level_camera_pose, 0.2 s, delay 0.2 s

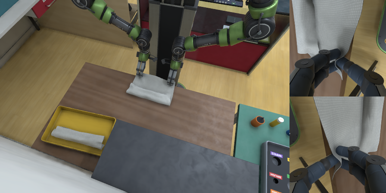R -48 881 643, -21 78 -59, -26 -62 -74, 0, tips 0 -5 143, 12 6 145, -12 5 145. L 135 880 578, -21 78 -60, 26 63 73, 0, tips 0 5 146, 12 -4 148, -12 -4 147. Base. Camera 902, -2 88 48, 100 2 0
R488720411479578441474438426000t500500500i500500500m500500500 L534720395479578440526563573000t500500500i500500500m500500500 B500500500

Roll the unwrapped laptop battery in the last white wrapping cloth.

R488718410480580443473440425000t500514492i500489495m500488495 L534718393480579443527561575000t500477487i500519490m500517491
